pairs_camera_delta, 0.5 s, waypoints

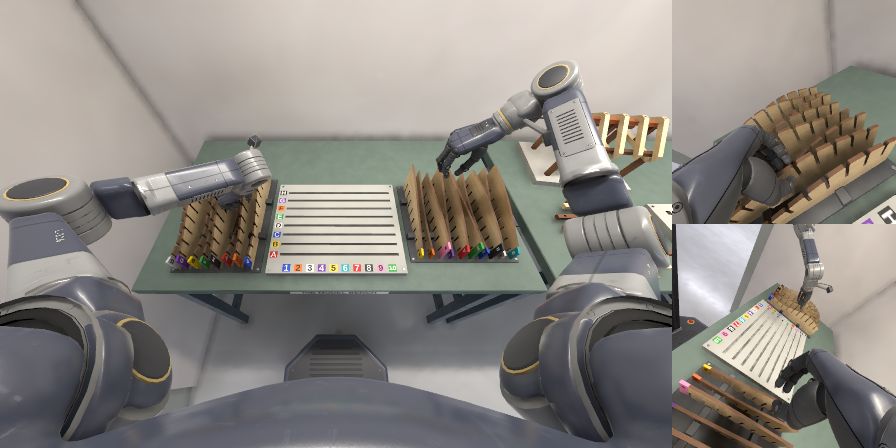R 311 -140 598, 0 54 84, -100 0 0, 16, tips 15 32 124, 24 62 125, 6 63 125, -9 40 66, -22 39 59. L -295 -83 707, 2 30 95, 100 7 -4, 16, tips 15 -31 124, 21 -62 125, 4 -63 125, -12 -63 122, -27 -65 109. Base. Head 0 57. Camera 664, 0 -54 -84

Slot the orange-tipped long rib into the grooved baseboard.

R: position x=+1 y=+0 z=+1 grip=+1 thumb thumb_x=+0 thumb_y=-1 thumb_z=-1 index index_x=+0 index_y=+0 index_z=+0 middle middle_x=+0 middle_y=+0 middle_z=+0 ring ring_x=+0 ring_y=+0 ring_z=+1 little little_x=+0 little_y=+0 little_z=+1 | L: position x=+0 y=+0 z=+0 rotation rx=-0.3 ry=+0.4 rz=+0.5 grip=-9 thumb thumb_x=+0 thumb_y=-5 thumb_z=+0 index index_x=+0 index_y=+3 index_z=+0 middle middle_x=+0 middle_y=+4 middle_z=+0 ring ring_x=+0 ring_y=+5 ring_z=+0 little little_x=+0 little_y=+4 little_z=+0 | base forward=+0 left=+0 turn_left=+0.0
